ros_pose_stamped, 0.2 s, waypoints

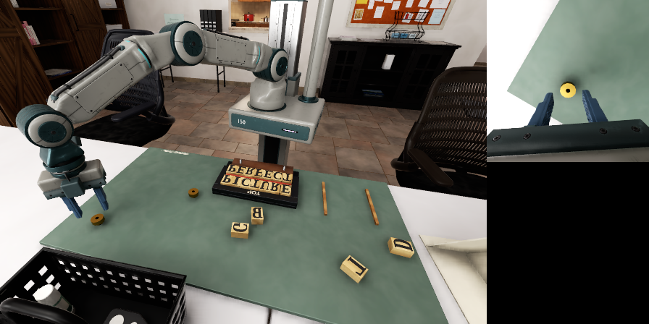R 727 -228 67, 0 0 -100, -77 63 0, 46. Base. Camera 927 263 476, -75 -32 -57, -40 92 1
pose: {position: {x: 0.7272, y: -0.2279, z: 0.0670}, orientation: {x: 0.427, y: -0.904, z: 0.000, w: 0.002}}
gripper: {position: 0.0462}
base: {forward: 0.0000, left: 0.0000, turn_left: 0.000}

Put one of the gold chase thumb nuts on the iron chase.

pose: {position: {x: 0.7270, y: -0.2270, z: 0.0463}, orientation: {x: 0.473, y: -0.881, z: 0.002, w: 0.001}}
base: {forward: 0.0000, left: 0.0000, turn_left: 0.001}
